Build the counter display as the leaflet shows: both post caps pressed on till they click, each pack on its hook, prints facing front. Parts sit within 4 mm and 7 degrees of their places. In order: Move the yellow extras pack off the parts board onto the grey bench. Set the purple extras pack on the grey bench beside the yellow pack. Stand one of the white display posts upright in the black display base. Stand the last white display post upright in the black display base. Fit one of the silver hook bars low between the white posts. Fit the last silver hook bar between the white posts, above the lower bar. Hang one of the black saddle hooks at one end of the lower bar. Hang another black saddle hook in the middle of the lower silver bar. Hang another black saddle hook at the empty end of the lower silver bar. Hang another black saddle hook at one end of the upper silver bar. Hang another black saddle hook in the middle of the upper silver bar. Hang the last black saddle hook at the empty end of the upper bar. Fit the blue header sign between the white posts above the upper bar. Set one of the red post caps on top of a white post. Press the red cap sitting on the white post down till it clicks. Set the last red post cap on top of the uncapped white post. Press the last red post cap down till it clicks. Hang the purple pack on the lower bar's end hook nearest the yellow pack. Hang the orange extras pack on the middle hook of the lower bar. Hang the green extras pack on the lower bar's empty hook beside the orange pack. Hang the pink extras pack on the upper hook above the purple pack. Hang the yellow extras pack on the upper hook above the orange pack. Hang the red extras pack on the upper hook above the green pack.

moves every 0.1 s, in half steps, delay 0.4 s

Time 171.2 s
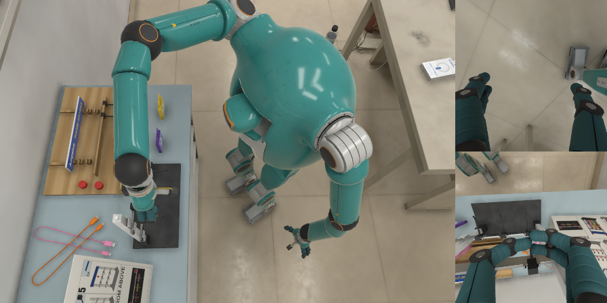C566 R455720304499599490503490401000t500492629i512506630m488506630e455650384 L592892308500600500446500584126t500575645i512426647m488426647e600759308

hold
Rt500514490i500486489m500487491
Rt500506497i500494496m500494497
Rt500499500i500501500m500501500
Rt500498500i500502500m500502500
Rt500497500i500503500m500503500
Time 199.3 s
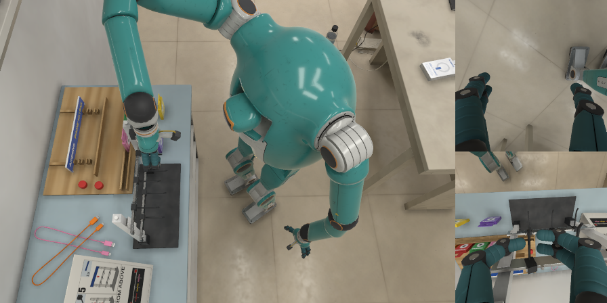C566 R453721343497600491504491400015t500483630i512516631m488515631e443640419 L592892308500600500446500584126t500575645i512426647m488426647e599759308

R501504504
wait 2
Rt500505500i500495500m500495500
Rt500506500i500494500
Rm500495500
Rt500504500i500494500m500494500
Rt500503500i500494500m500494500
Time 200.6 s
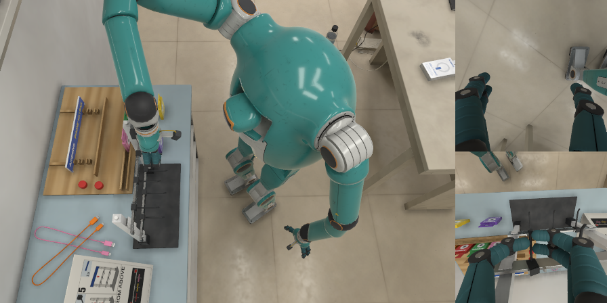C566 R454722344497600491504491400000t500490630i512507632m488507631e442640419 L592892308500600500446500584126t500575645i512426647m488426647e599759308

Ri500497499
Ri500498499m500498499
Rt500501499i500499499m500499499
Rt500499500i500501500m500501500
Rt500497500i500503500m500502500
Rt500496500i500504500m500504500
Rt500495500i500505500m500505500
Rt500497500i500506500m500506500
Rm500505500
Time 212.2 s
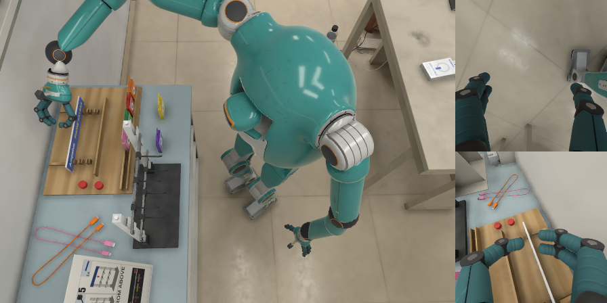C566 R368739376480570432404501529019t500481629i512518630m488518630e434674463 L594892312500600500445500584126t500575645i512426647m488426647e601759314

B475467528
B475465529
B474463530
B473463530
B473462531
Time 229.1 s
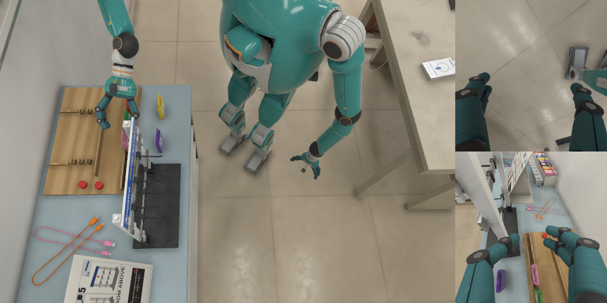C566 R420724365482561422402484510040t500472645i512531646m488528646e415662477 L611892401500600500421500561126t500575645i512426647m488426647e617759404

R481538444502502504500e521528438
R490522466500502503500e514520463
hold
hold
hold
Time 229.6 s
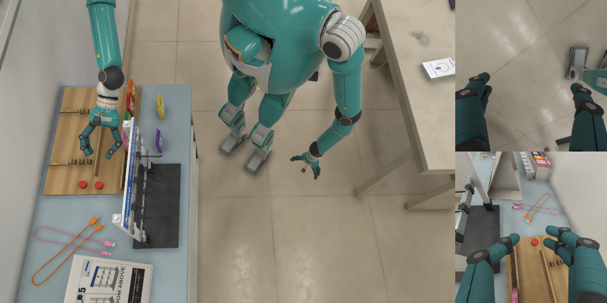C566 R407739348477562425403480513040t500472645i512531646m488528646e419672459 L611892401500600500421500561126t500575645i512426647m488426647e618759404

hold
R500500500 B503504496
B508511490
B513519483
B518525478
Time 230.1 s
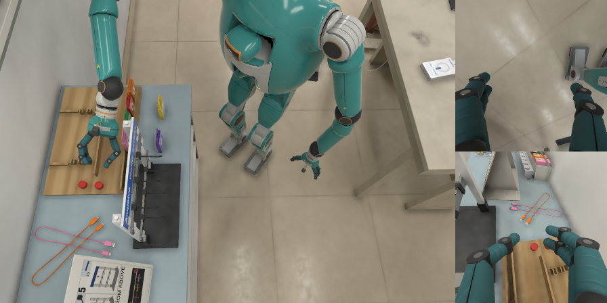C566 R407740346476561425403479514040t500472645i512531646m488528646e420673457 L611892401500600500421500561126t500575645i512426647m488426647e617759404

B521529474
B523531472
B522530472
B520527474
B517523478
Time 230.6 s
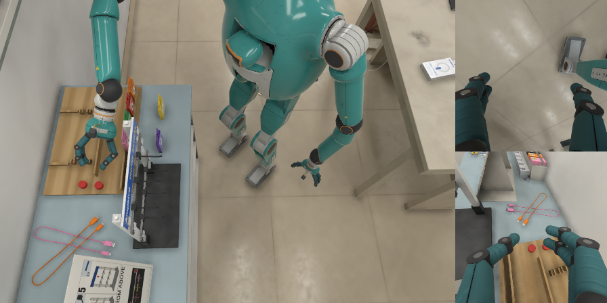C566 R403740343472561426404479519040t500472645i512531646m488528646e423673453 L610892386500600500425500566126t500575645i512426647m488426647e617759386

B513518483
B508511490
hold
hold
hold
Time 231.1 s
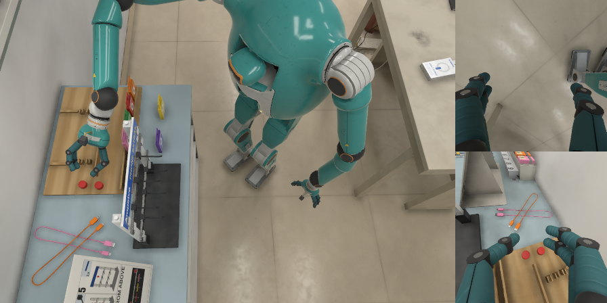C566 R397740339465561429406479529040t500472645i512531646m488528646e427673447 L607892362500600500431500573126t500575645i512426647m488426647e614759363

hold
hold
hold
hold
R499524502
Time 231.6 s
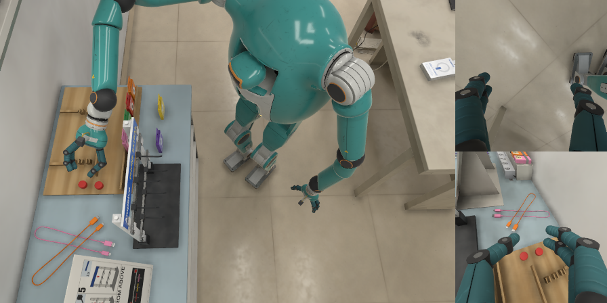C566 R396740339464561430407479530040t500472645i512531646m488528646e427673447 L606892360500600500432500574126t500575645i512426647m488426647e613759361

R498550504
R497572505
R496578503500498500500
R496580503e505560491
R499576502e507558490
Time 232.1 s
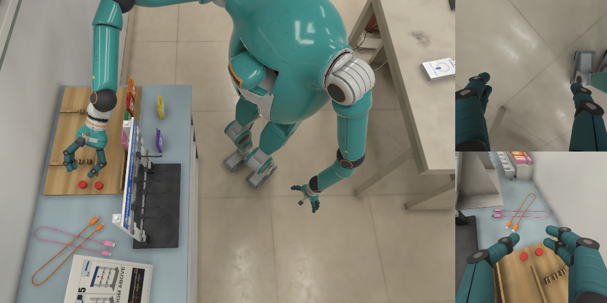C566 R396744339464562430407479530040t500472645i512531646m488528646e427677447 L606892359500600500432500574126t500575645i512426647m488426647e613759361

R499566502
R501556503
R500530500
hold
R500498500
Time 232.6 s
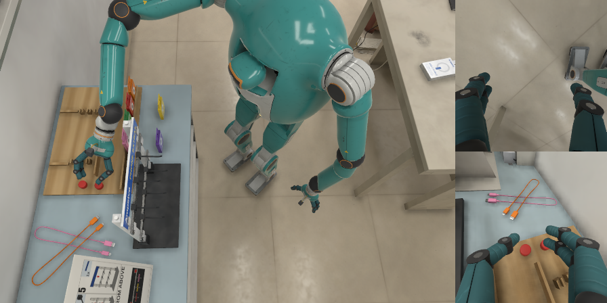C566 R395765339465562430406479529040t500472645i512531646m488528646e428693445 L606892359500600500432500574126t500575645i512426647m488426647e613759361

hold
hold
hold
R502510496505504498500
R503518495511508496500
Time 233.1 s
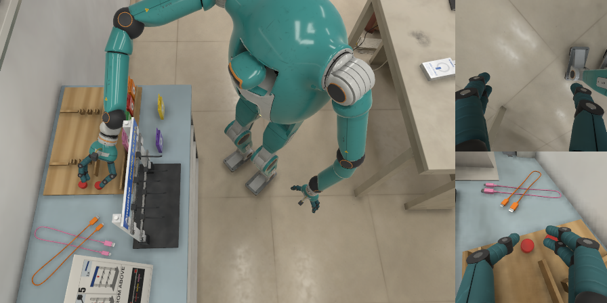C566 R395770339465562430407479529040t500472645i512531646m488528646e429697444 L606892359500600500432500574126t500575645i512426647m488426647e613759361

R503522495511508496500
R501524498
R502528501503502499500
R500526500
R501514498
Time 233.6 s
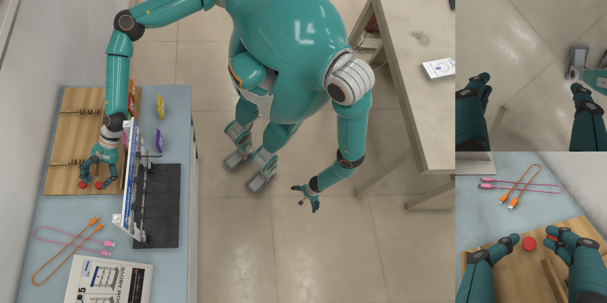C566 R395773339463566435407479532040t500472645i512531646m488528646e430696440 L606892359500600500432500574126t500575645i512426647m488426647e613759361

R500504500
hold
hold
R499500502
Rt500499501
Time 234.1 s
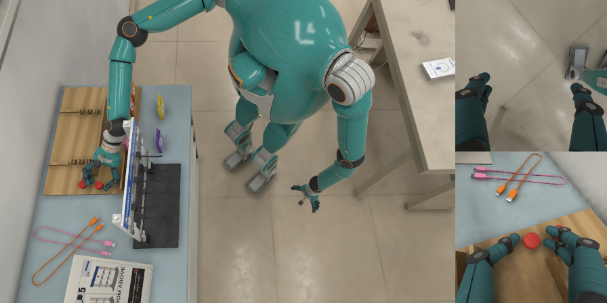C566 R396778339463567436408480532039t500473645i512531646m488528646e432699438 L606892359500600500432500574126t500575645i512426647m488426647e613759361

R500498500
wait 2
Rt500501500m500497501
Rt500505500
hold
Rm500497500
Rm500496500
hold
Rm500496500
Rm500496500
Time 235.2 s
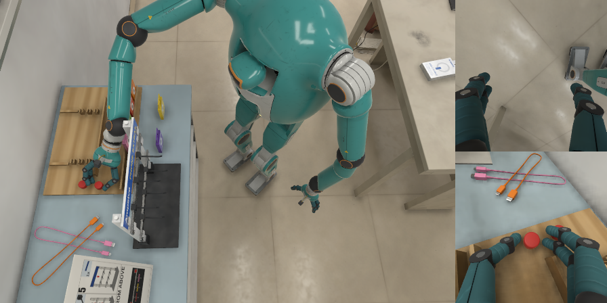C566 R396778339463567436408479532034t500477646i512531646m488525647e431699439 L606892359500600500432500574126t500575645i512426647m488426647e613759361

Rm500496500
Rm500496500
hold
Rm500496500
hold
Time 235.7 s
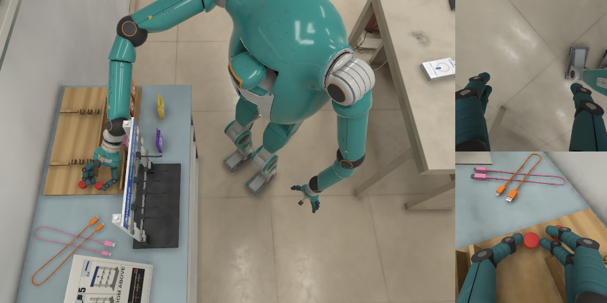C566 R396778339462567436408479532031t500478646i512531646m488520648e431699438 L606892359500600500432500574126t500575645i512426647m488426647e613759361

R498502499
R497502501t500501500
R497500501t500502500
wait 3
Rt500507498m500494498
Rt500508498m500493498
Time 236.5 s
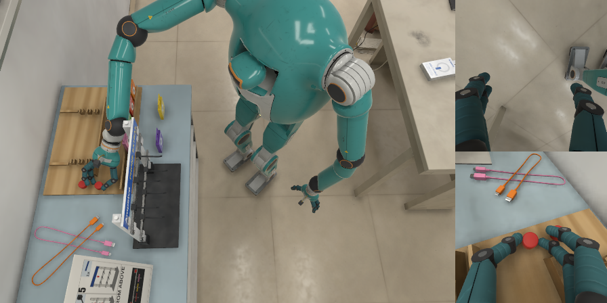C566 R395778339463567436408479532030t500478646i512531646m488519648e431699438 L606892359500600500432500574126t500575645i512426647m488426647e613759361

Rt500508498
Rt500508498
Rt500509497
Rm500493498
hold
hold
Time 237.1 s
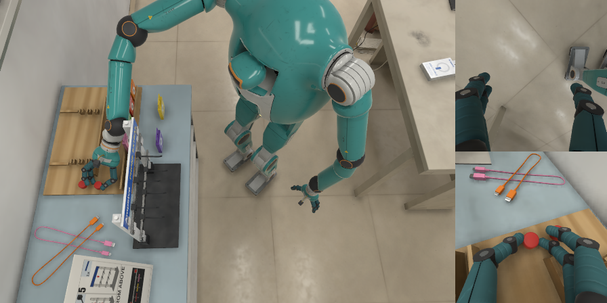C566 R395778339463567436408479532028t500480646i512531646m488519648e431699438 L606892359500600500432500574126t500575645i512426647m488426647e613759361

hold
R500478500
R502452501
R503424504
R512414513e482430527
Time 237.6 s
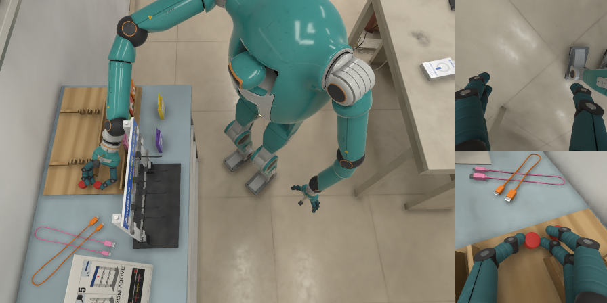C566 R395778339463567436408479532027t500482645i512531646m488521649e431699438 L606892359500600500432500574126t500575645i512426647m488426647e613759361

R528416532e478430547
R544428554e479442568
R552436565e482452576
R558436567e489454575
R562442567e493458571
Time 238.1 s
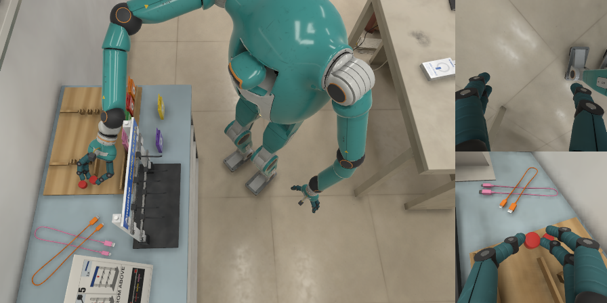C566 R397760341462567436408479532026t500482645i512531646m488521649e427684446 L606892359500600500432500574126t500575645i512426647m488426647e613759361

R562440563500502500500e499456564
R567444559e502460553
R572438548e506460541
R580442536501500498500e505464525
R588442526e507466508
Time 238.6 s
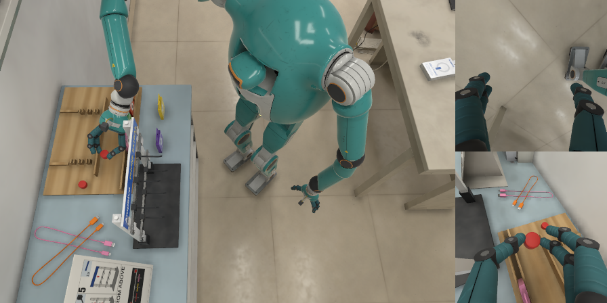C566 R412743359462567436408479533026t500482645i512531646m488521649e424672466 L606892359500600500432500574126t500575645i512426647m488426647e613759361

R591444519e504478496
R592440513e504484484
R591446506e500492464
R587438492500502500500e503492445
R577440467e506498422
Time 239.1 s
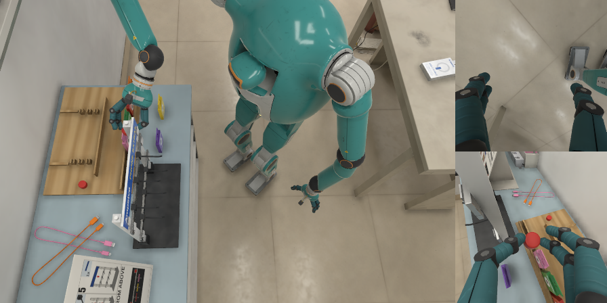C566 R433726371462567436408479534026t500482645i512531646m488521649e425663472 L606892359500600500432500574126t500575645i512426647m488426647e613759361

R566442441e514490406
R550452420501500498500e523482402
R539452410e531476408
R532454406498500499500e536478415
R528456404e539482419
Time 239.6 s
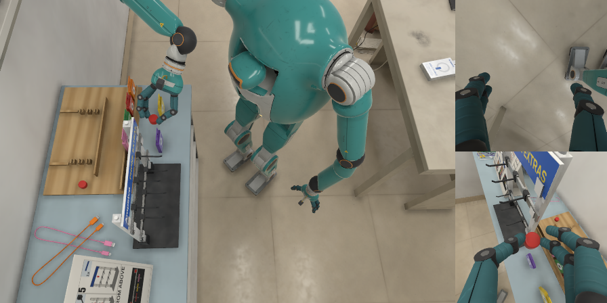C566 R456710368461567436408479534026t500482645i512531646m488521649e427661455 L606892359500600500432500574126t500575645i512426647m488426647e613759361

R518456402e542484425
R507460403500500500500e542488434
R492462402e541492442
R476468402e538498447
R465470401497500501500e539502450
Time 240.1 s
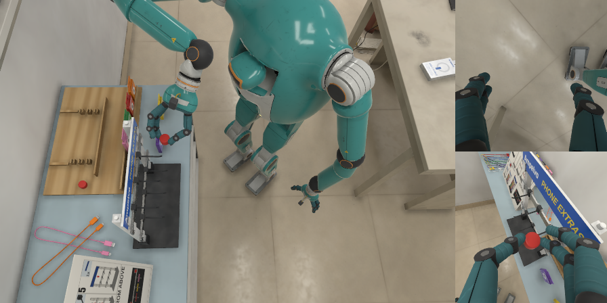C566 R466698343462567437408480534026t500482645i512531646m488521649e437655431 L606892359500600500432500574126t500575645i512426647m488426647e614759361

R460472406e541504451
R457472404e550506447
R455474408
R454478418498500499500
R450486430
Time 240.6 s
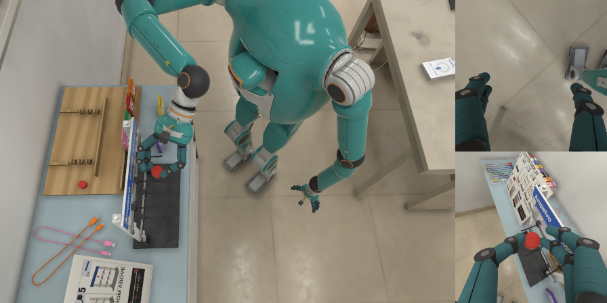C566 R461688315461567437408480535026t500482645i512531646m488521649e449654416 L606892359500600500432500574126t500575645i512426647m488426647e613759361

R447494455
R443502480
R454506494
hold
R496502500499502502500
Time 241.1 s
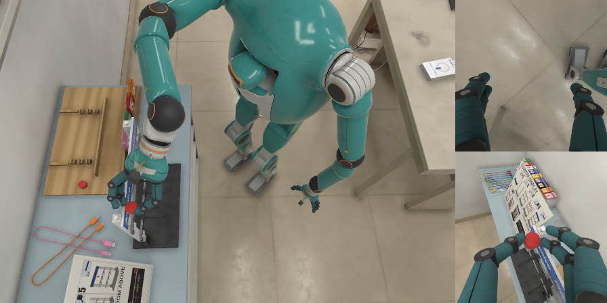C566 R449683293462568437408481535026t500482645i512531646m488521649e465658403 L606892359500600500432500574126t500575645i512426647m488426647e613759361

R500500500
hold
hold
R501508498506500505500
R502516496511500510500
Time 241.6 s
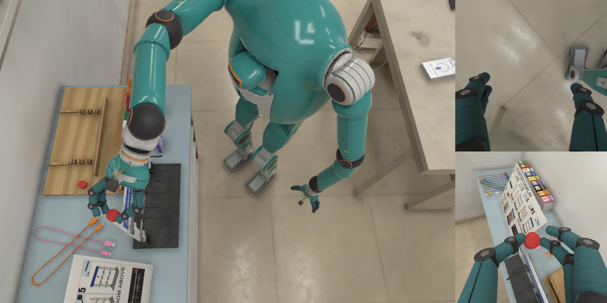C566 R442683292461567437409480536026t500483645i512531646m488521649e465659402 L606892359500600500432500574126t500575645i512426647m488426647e613759361

R504516496509500509500
R501512498
R497510501
R497510501
R500510500
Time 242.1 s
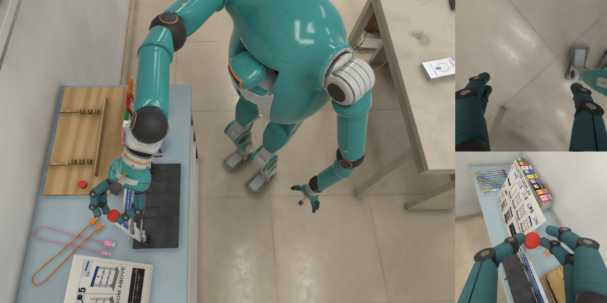C566 R442685291458568440410475535026t500483645i512531646m488521649e469660399 L606892359500600500432500574126t500575645i512426647m488426647e613759361

hold
hold
hold
R498506499
R498504499
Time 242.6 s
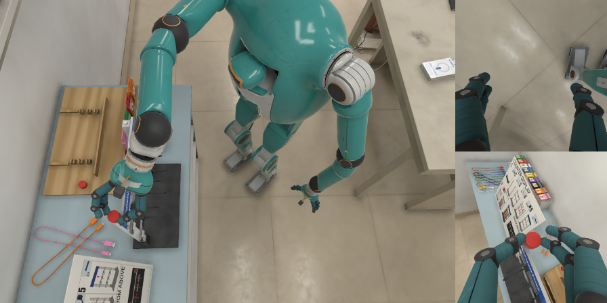C566 R442687291457568440410473535026t500484645i512531646m488522649e469661400 L606892359500600500432500574126t500575645i512426647m488426647e613759361

hold
R498504499
R497506501
R500510500
R498514499
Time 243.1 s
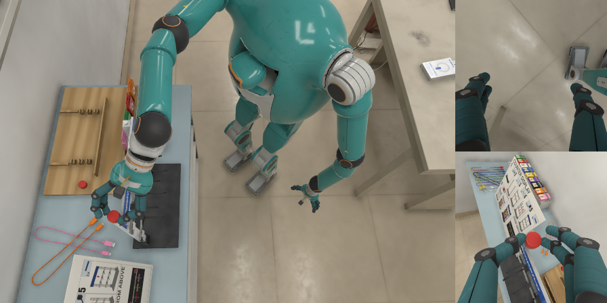C566 R442687291457568441410473535026t500484645i512531646m488522649e469661399 L606892359500600500432500574126t500575645i512426647m488426647e613759361

R498516499
hold
R500506500
hold
hold
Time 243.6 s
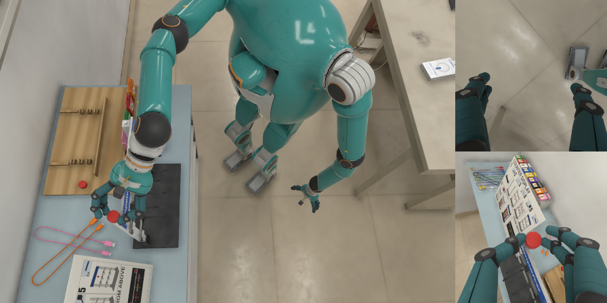C566 R442688291457568441410473535026t500484645i512531646m488522649e468662400 L607892359500600500432500574126t500575645i512426647m488426647e613759361

hold
Rt500496499m500504500
Rt500497499
Rt500497499
Rt500495500m500503500
Rt500493501m500502499
